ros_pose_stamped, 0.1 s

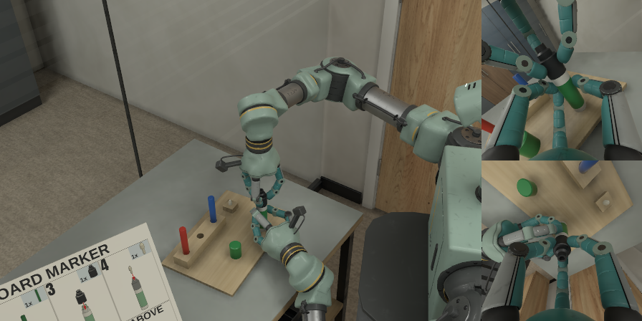R 481 -189 116, 0 0 -100, -2 -100 0, 22, tips 0 -19 146, 18 8 146, -15 11 146. L 484 -181 66, 66 -75 -3, -75 -66 0, 18, tips 0 26 146, 7 -10 141, -6 -10 141. Base. Camera 230 768 995, 23 -76 -61, -97 -26 -5
right_pose: {position: {x: 0.4806, y: -0.1895, z: 0.1158}, orientation: {x: -1.000, y: 0.008, z: 0.002, w: 0.000}}
right_gripper: {position: 0.0223}
right_thumb: {thumb_x: 0.0000, thumb_y: -0.0190, thumb_z: 0.1460}
right_index: {index_x: 0.0180, index_y: 0.0077, index_z: 0.1461}
right_middle: {middle_x: -0.0151, middle_y: 0.0113, middle_z: 0.1459}
left_pose: {position: {x: 0.4840, y: -0.1812, z: 0.0662}, orientation: {x: 0.654, y: -0.296, z: 0.633, w: 0.289}}
left_gripper: {position: 0.0175}
left_thumb: {thumb_x: 0.0000, thumb_y: 0.0259, thumb_z: 0.1462}
left_index: {index_x: 0.0071, index_y: -0.0102, index_z: 0.1409}
left_middle: {middle_x: -0.0063, middle_y: -0.0102, middle_z: 0.1408}
base: {forward: 0.0000, left: 0.0000, turn_left: 0.000}

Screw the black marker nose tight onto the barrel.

right_pose: {position: {x: 0.4808, y: -0.1893, z: 0.1163}, orientation: {x: -0.990, y: 0.139, z: 0.002, w: 0.001}}
right_gripper: {position: 0.0073}
right_thumb: {thumb_x: 0.0000, thumb_y: -0.0090, thumb_z: 0.1420}
right_index: {index_x: 0.0040, index_y: 0.0027, index_z: 0.1391}
right_middle: {middle_x: -0.0052, middle_y: 0.0023, middle_z: 0.1399}
left_pose: {position: {x: 0.4842, y: -0.1814, z: 0.0658}, orientation: {x: 0.654, y: -0.296, z: 0.633, w: 0.289}}
left_gripper: {position: 0.0023}
left_thumb: {thumb_x: 0.0000, thumb_y: 0.0070, thumb_z: 0.1382}
left_index: {index_x: 0.0009, index_y: 0.0001, index_z: 0.1357}
left_middle: {middle_x: 0.0001, middle_y: 0.0003, middle_z: 0.1352}
base: {forward: -0.0001, left: 0.0002, turn_left: 0.000}
